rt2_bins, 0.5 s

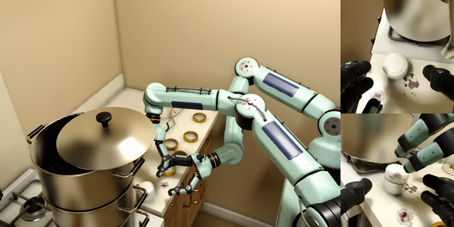R 598 113 65, 70 68 -21, 71 -68 19, 82, tips 0 -53 177, 15 51 178, -15 52 178. L 675 139 115, -13 58 -81, 98 21 -1, 83, tips 0 54 176, 15 -52 178, -15 -52 178. Camera 253 833 951, 34 -74 -58, -91 -42 -1

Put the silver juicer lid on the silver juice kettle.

0 128 128 128 128 128 128 117 128 128 128 128 128 128 128 128 128 128 117 138 130 127 125 133 128 124 128 128 133 128 128 133 128
